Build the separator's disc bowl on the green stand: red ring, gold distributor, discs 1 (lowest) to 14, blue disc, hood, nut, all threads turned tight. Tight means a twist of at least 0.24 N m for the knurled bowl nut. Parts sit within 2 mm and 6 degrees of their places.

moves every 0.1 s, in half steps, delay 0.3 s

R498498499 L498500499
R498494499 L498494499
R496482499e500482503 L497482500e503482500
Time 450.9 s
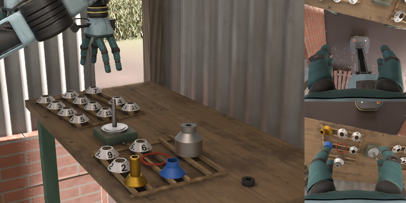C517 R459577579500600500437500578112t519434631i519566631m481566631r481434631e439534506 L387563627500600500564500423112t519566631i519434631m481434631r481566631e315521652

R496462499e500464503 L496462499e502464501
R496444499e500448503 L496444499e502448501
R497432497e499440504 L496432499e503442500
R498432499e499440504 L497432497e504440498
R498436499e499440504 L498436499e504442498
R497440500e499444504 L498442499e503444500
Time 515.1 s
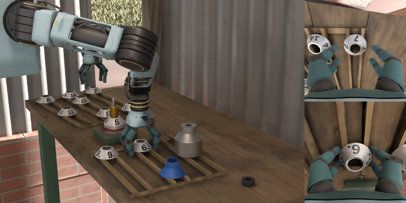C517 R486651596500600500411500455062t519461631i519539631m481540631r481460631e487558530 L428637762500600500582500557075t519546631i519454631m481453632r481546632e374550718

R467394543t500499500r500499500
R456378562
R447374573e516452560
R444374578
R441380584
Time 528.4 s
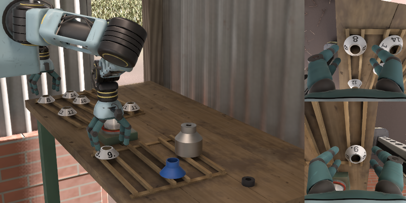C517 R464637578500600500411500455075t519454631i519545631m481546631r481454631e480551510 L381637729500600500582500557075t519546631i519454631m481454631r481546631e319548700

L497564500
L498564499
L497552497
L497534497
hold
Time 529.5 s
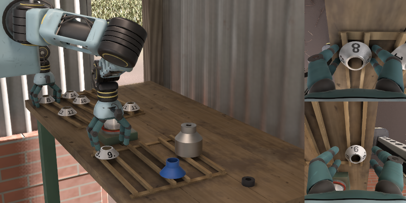C517 R464637578500600500411500455075t519454631i519545631m481546631r481454631e480551510 L381651730500600500582500557075t519546631i519454631m481454631r481546631e326548705

L502498494
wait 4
L498498499t500495500i500504500m500505500r500495500
L497498500
Lt500495500i500504500m500505500r500495500
Lt500497500i500504500m500504500r500496500
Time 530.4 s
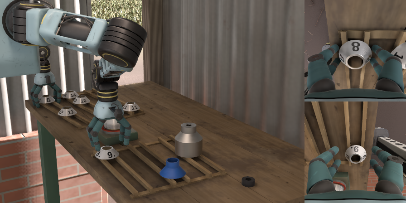C517 R464637578500600500411500455075t519454631i519545631m481546631r481454631e480551510 L381651729500600500582500557075t519546631i519454631m481454631r481546631e326548705

L498498499t500497500i500504500m500504500r500495500
L500494497t500495500i500507500m500507500r500492500
L502476494t500498500i500502500m500503500r500497500
L510454485t500501500m500499500r500501500
L534442455
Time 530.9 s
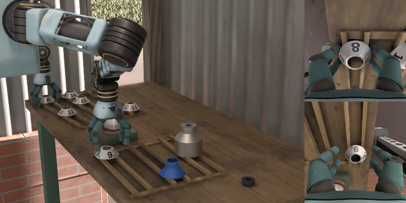C517 R464637578500600500411500455075t519454631i519545631m481546631r481454631e480551510 L381651729500600500582500557063t519539631i519460631m481460631r481540631e326548705

L561440423m500498500r500502500
L584444395m500499500
L596446380
L603450372
L602450369
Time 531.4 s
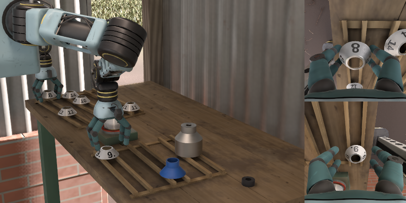C517 R464637578500600500411500455075t519454631i519545631m481546631r481454631e480551510 L386643724500600500582500557062t519539631i519461631m481462631r481538631e324547704

L604450368
L604450368
L605452366
L605452366e669496533
L605452366e679488518
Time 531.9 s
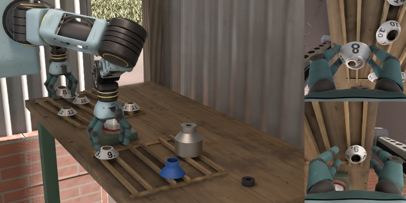C517 R464637578500600500411500455075t519454631i519545631m481546631r481454631e480551510 L406633699500600501582500558062t519539631i519461631m481461631r481539631e338547712

L602450366e687484496
L602450366
L603450365
L605450366
L606452365
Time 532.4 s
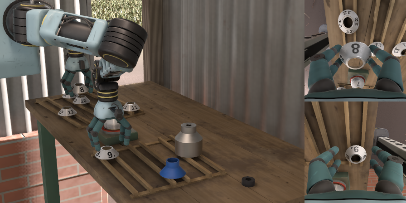C517 R464637578500600500411500455075t519454631i519545631m481546631r481454631e480551510 L428623673500600501582500557062t519539631i519461631m481461631r481539631e371546719

L606460365e650490409
L602470366e632490399
L588486383
L569498409
L543502445
